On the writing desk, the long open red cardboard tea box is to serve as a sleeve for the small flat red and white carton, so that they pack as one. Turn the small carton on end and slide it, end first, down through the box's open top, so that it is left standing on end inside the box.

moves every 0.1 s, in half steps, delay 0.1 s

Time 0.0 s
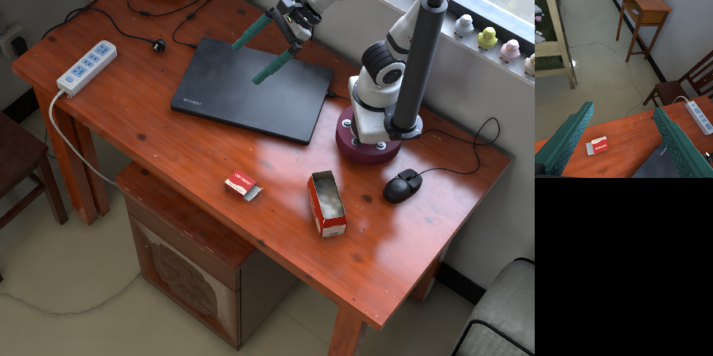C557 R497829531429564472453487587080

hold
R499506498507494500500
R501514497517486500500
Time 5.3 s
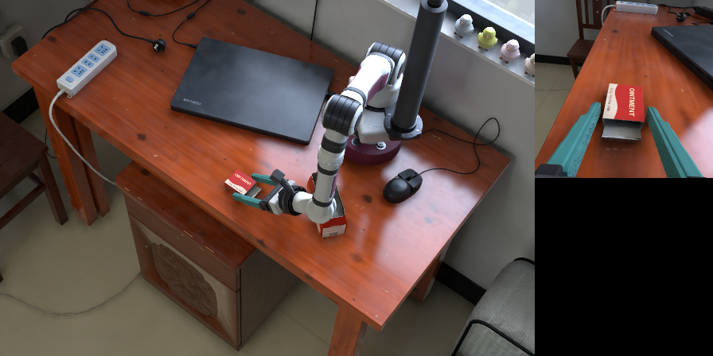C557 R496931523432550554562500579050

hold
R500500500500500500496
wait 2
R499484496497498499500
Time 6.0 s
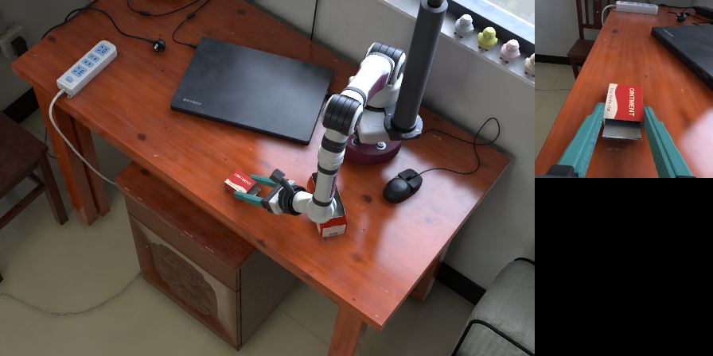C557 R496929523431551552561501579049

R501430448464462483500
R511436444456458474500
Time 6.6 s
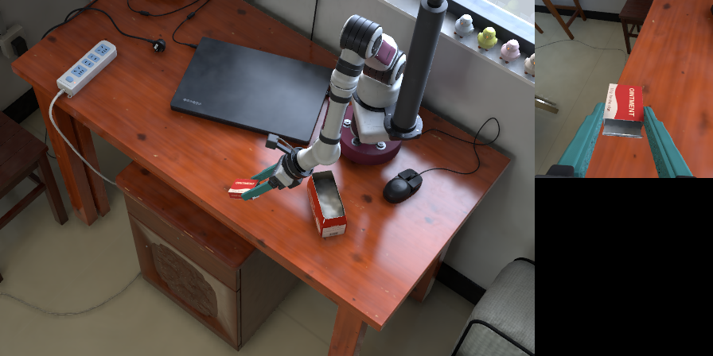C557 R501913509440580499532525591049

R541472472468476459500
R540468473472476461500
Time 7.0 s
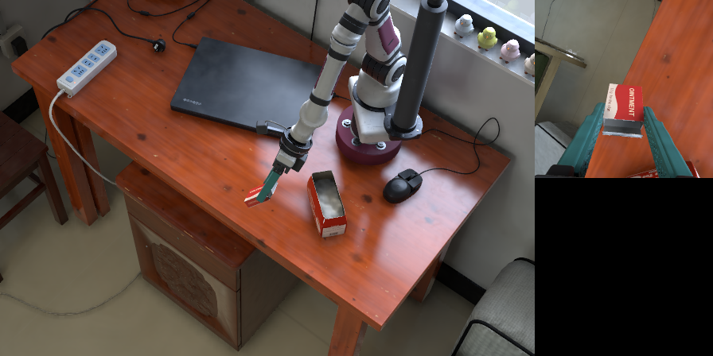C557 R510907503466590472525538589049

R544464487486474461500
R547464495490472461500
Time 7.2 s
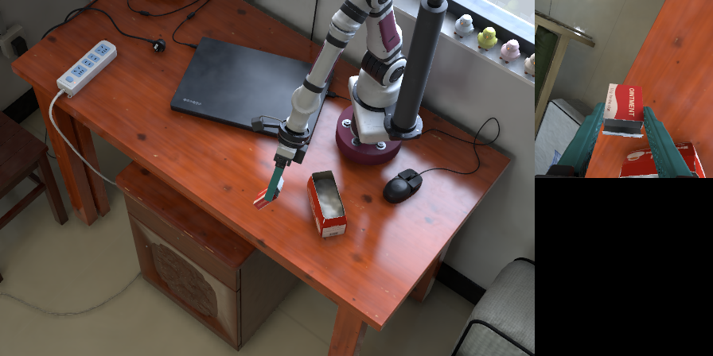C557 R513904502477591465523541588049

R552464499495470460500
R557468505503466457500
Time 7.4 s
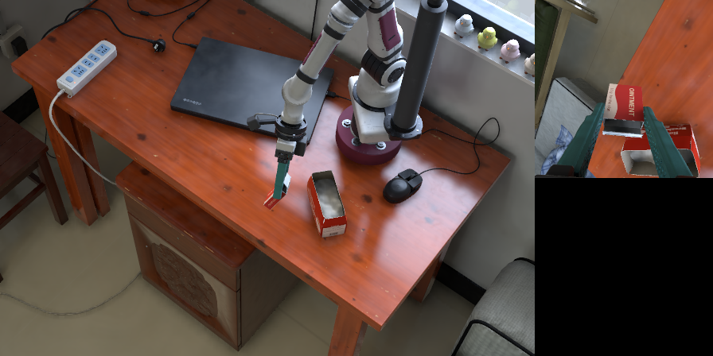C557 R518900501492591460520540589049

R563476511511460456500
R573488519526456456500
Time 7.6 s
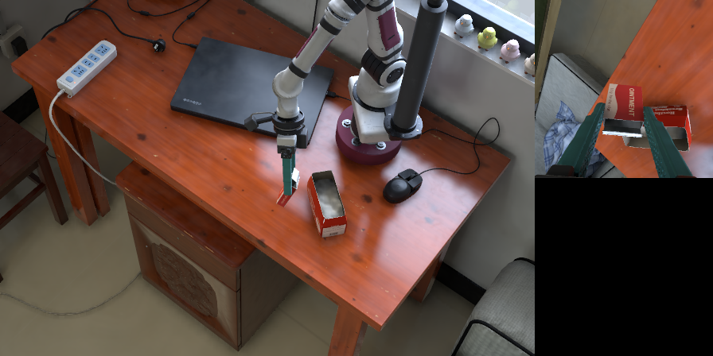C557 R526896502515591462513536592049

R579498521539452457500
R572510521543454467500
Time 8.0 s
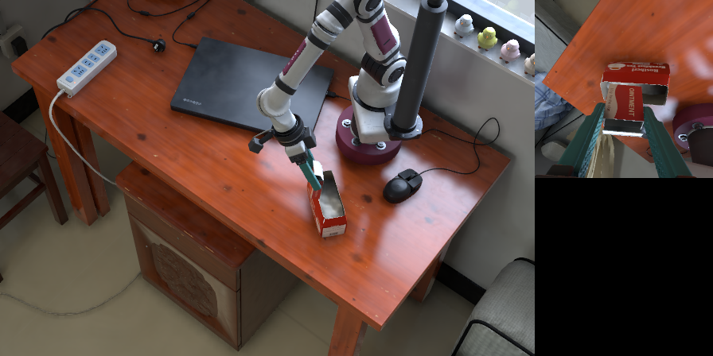C557 R541896507545589496489510599049

R524520500517486493500
R510512501506494498500
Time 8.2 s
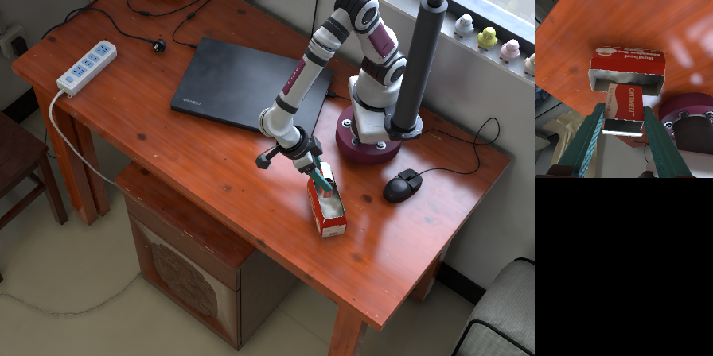C557 R544898507548587507482503598049

hold
hold
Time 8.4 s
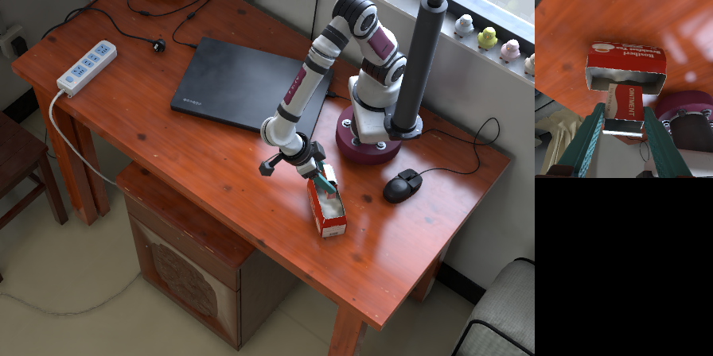C557 R545900507549587511479500598049

hold
R502512499
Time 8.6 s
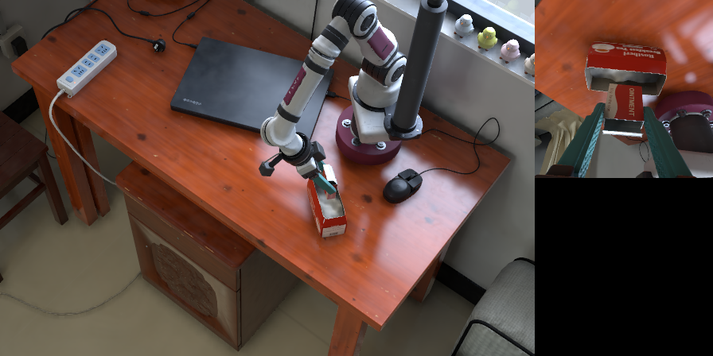C557 R545899507549587510479500598049

R502524499
R503540501
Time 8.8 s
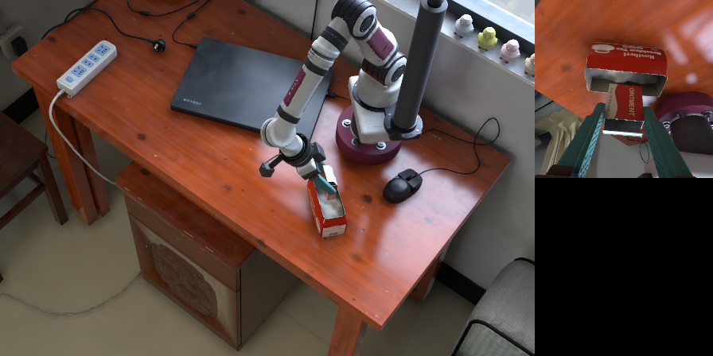C557 R545902507549587510479500598049

R506550501
R506556501
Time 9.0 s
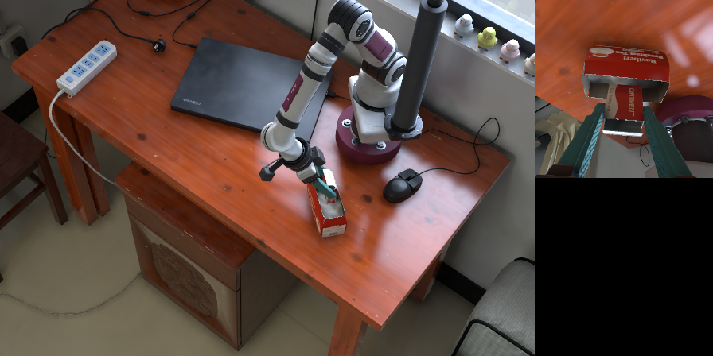C557 R546907507549586511479500598049

R506556501
R506552501
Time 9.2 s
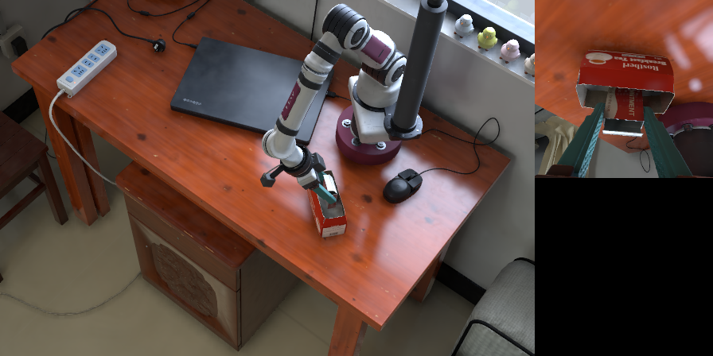C557 R546913508549586511479500598049

R506548501
R506540501
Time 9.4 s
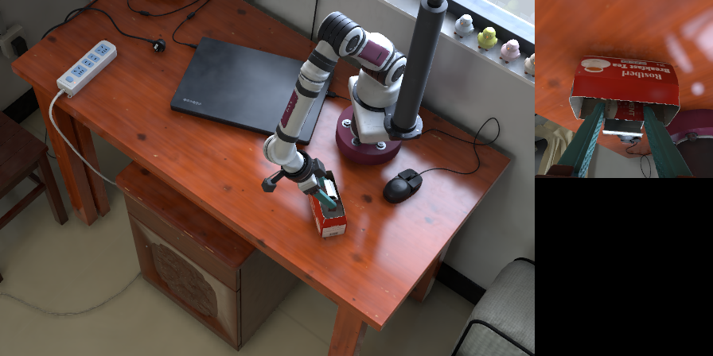C557 R547918508549586511479500598049

R504532502
R503520501
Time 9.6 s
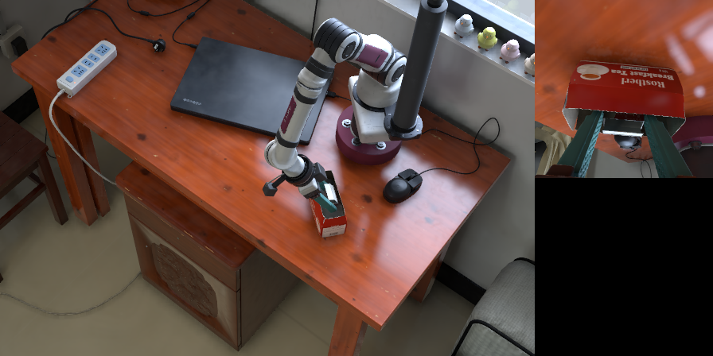C557 R548922508549587510479500598049

R502512499
hold
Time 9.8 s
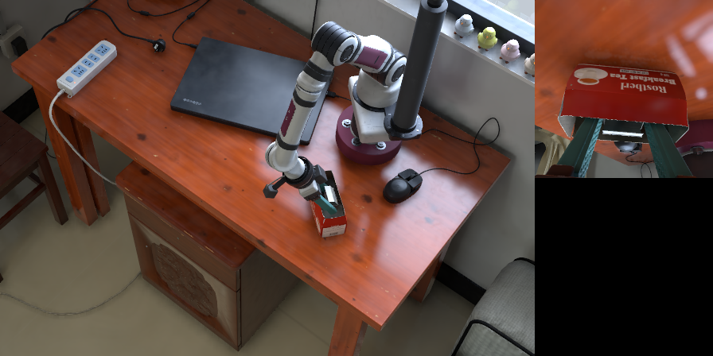C557 R548923508549587510479500598049

R500502500
hold
hold
R500500500
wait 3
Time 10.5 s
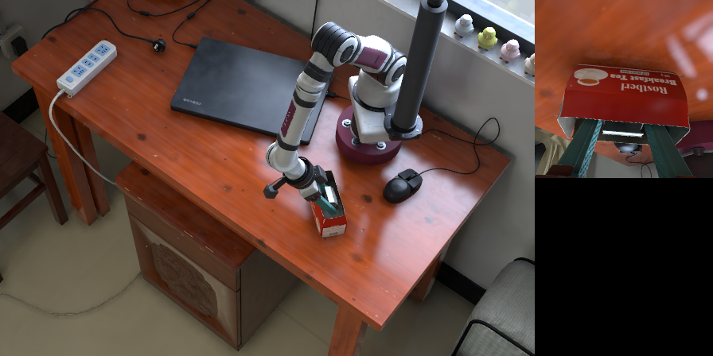C557 R548923508549587510479500598049

R500500500500500500511
hold
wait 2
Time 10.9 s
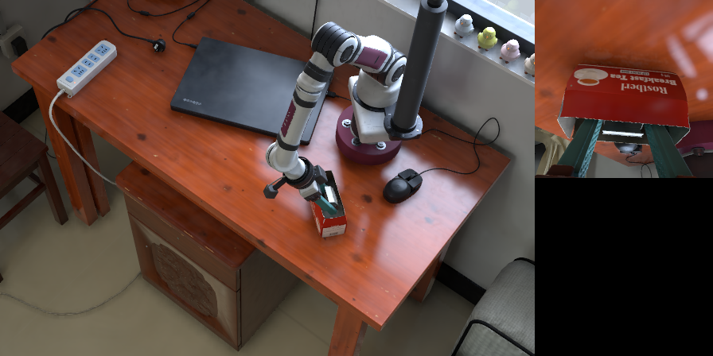C557 R548923508549587510479500598056

hold
hold
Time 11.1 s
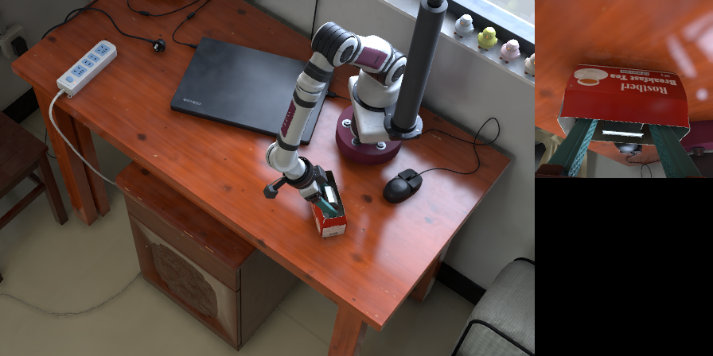C557 R548923508549587510479500598060

R500496500
R497486499
R494470499
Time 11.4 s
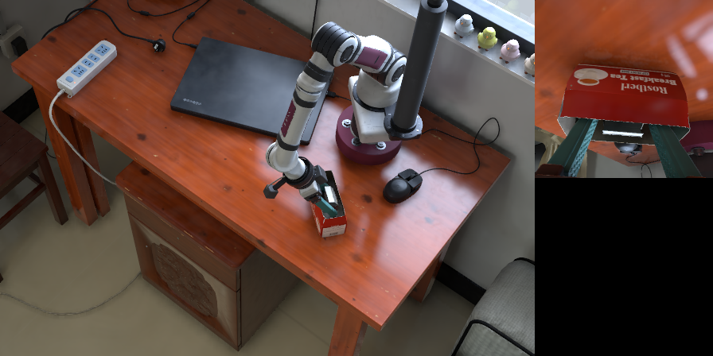C557 R548922508549587510479500598060

R493446500
R494426499
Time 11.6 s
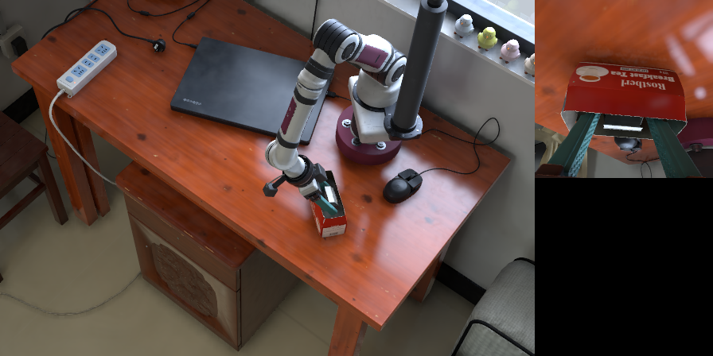C557 R547920508548587510479500598060

R493416497
R493414497
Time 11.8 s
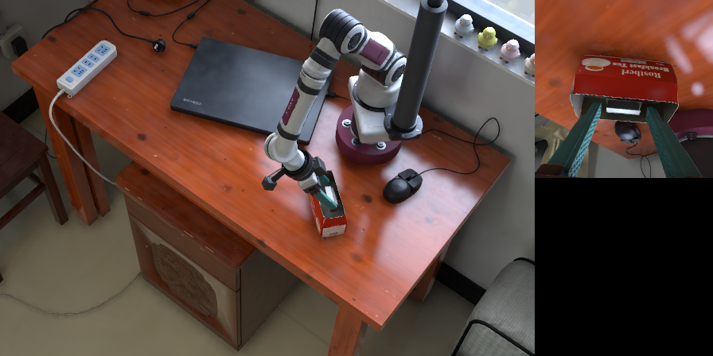C557 R547913508548587510479500598060

R494416499
R497424499502498496520
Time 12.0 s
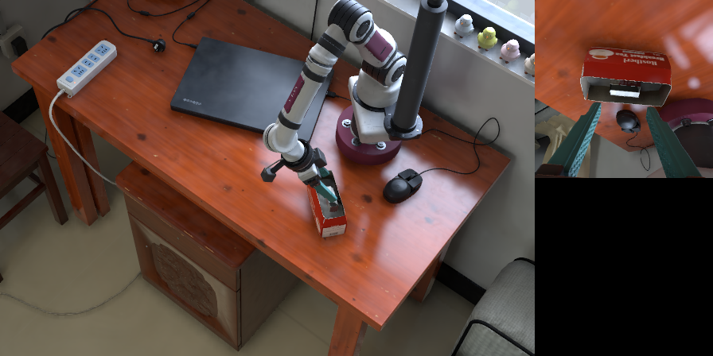C557 R546904507548587510479501598060

R500444500
R500468500502500499500
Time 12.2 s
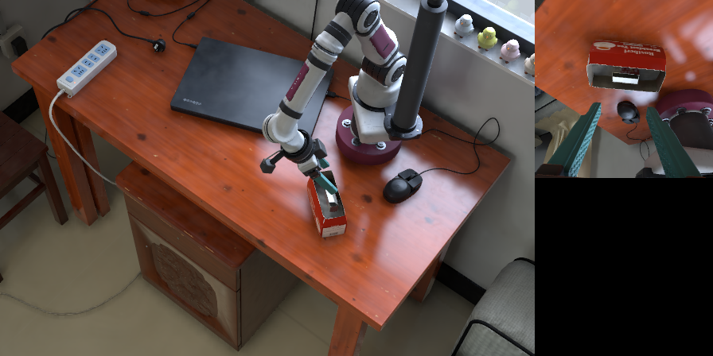C557 R545894507548587510479500598060

R500486500
hold
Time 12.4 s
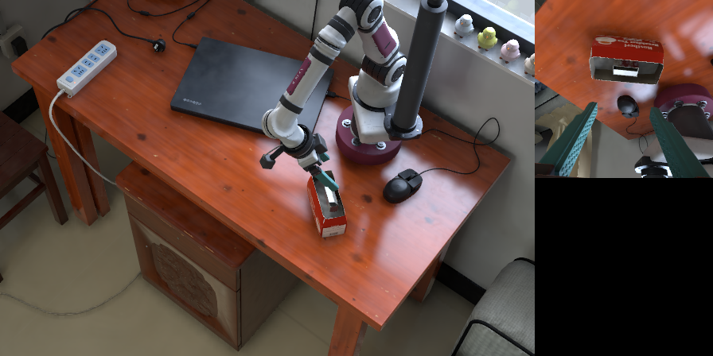C557 R545892507548587510479500598080

hold
hold
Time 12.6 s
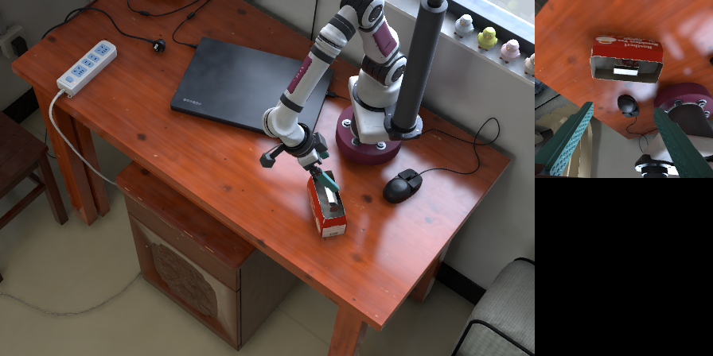C557 R545891507548587510479500598080

hold
hold
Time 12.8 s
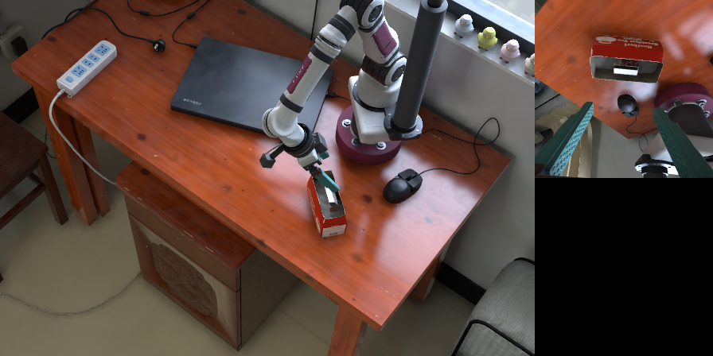C557 R545891507548587511479500598080

hold
hold
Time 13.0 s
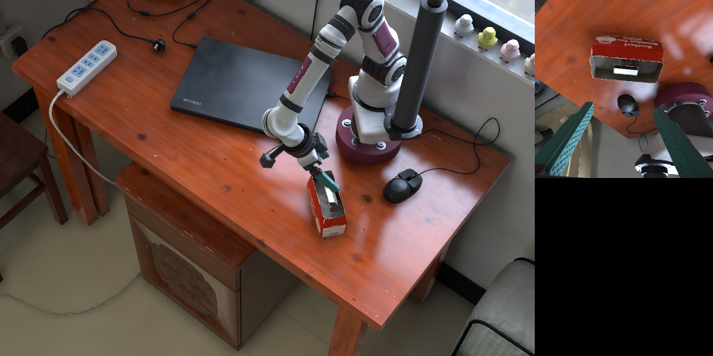C557 R545891507548587511479500598080

hold
hold
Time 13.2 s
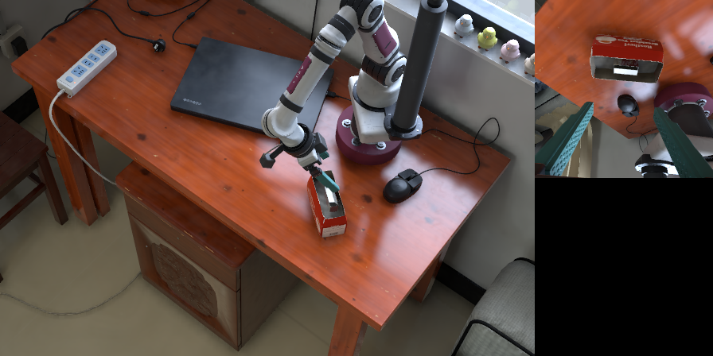C557 R545891507549587511479500598080

done
